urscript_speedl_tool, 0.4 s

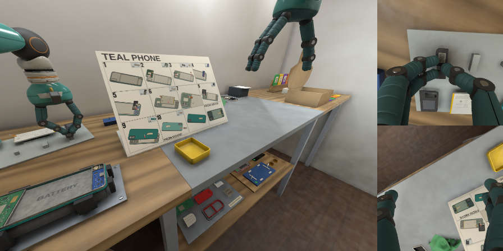R 226 -4 344, 0 100 0, -99 0 -13, 126, tips 0 -75 146, 12 74 147, -12 74 147. L -398 188 368, 0 100 1, -66 0 -76, 2, tips 0 10 144, 12 -9 146, -12 -9 146. Base. Camera 228, 0 43 90, 100 0 0

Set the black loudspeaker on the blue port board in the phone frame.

speedl(in_tool([0.000, 0.000, 0.000, 0.00, 0.00, 0.00]), a=5) # right
rq_move(0) # right
set_thumb([0.000, 0.000, 0.000]) # right
set_index([0.000, 0.000, 0.000]) # right
set_middle([0.000, 0.000, 0.000]) # right
speedl(in_tool([0.033, 0.008, -0.086, 0.00, 0.00, 0.02]), a=5) # left
rq_move(255) # left
set_thumb([0.000, 0.000, 0.000]) # left
set_index([0.000, 0.000, 0.000]) # left
set_middle([0.000, 0.000, 0.000]) # left
set_base([0.000, 0.000, 0.000])
